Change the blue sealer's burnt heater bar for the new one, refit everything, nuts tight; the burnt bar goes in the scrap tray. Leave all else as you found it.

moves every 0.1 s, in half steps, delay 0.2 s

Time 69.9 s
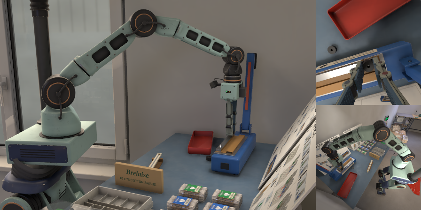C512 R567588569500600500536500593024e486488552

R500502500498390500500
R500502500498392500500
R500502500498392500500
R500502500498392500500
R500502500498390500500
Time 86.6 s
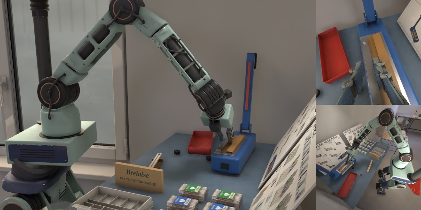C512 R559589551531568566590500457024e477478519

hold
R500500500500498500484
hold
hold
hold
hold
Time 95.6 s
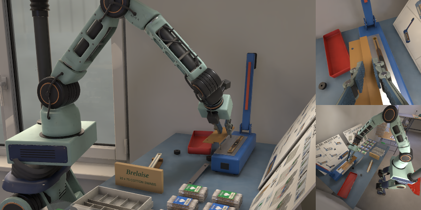C512 R553580543532568566590499457021e470472517

R404514474
R416528479
R444554485
R473576492
R492584497
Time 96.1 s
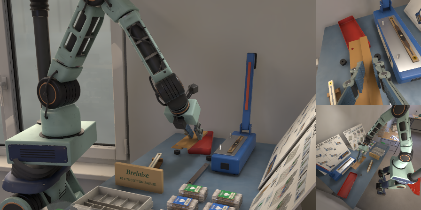C512 R528583536532568566590499457021e458465514

R498576498500500500500
R500556500
R502540500
R500528500
R500520500
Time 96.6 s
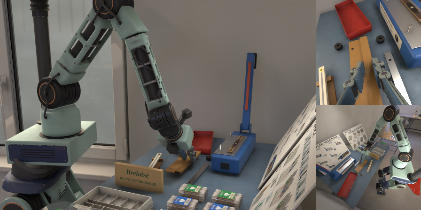C512 R524602535531567567591500458021e469475506

hold
hold
R498504500
R500500500500500500510
R500500500500500500509
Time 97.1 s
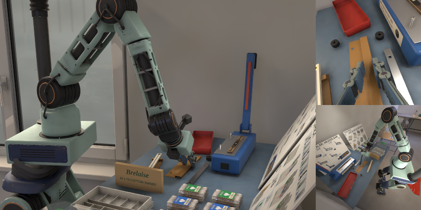C512 R524606535531567567591500458021e471478504

hold
R498498500
R498494500
R500476498
R500456500
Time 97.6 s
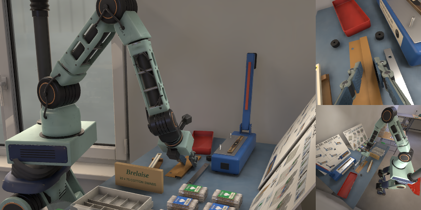C512 R524606535531567567591500458030e470477504

R500434500
R502420502500500500504
R513418504
R531426506
R564448510
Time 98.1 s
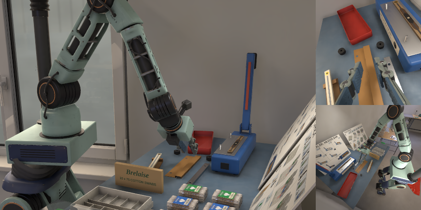C512 R524592535532568567590500457031e462469510

R589476514
R601494517500500502500
R603500517
R601500517
R595502516
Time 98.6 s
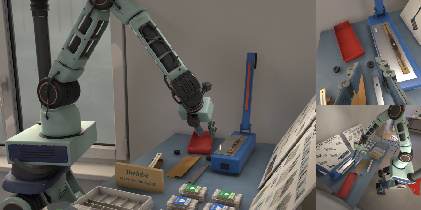C512 R542580538530568567591501458034e464469515

R574500512
R550500510
R525500503
R508502501
hold
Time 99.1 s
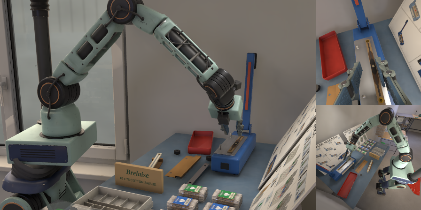C512 R564580542530568567591501458034e476478516

hold
R505510507500500500490
R510520517
R511528521
R508526517
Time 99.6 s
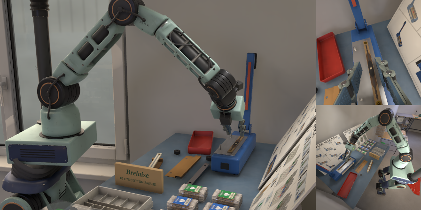C512 R566581543531568567591501457034e477479516

R506520511
R503518506
R500518502
R500516500
R500510500
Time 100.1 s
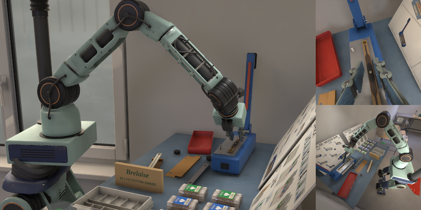C512 R568588547531568567591501458024e481483516

hold
hold
R500500498500500500483
hold
R500500500
